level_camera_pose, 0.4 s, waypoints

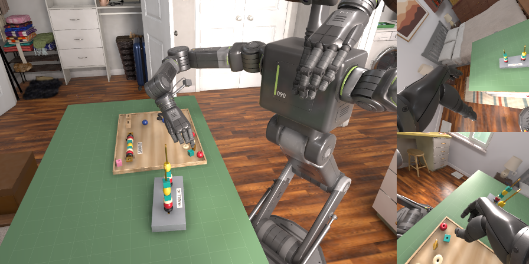R -33 548 866, 29 95 12, 39 0 -92, 17, tips 16 24 125, 15 69 125, 7 43 74, -10 40 66, -22 39 59. L 233 204 540, 0 100 0, 77 0 64, 96, tips 15 12 123, 21 -106 124, 4 -106 125, -13 -107 122, -28 -104 102. Base. Camera 643, 0 51 86, 100 0 0
R492637467529595512539500408017t500500500i500500500m500500500r500500500l500500500 L558551385500600500577500564096t500500500i500500500m500500500r500500500l500500500 B500500500

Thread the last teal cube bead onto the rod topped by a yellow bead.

R492648477525595517557500418017t500499500
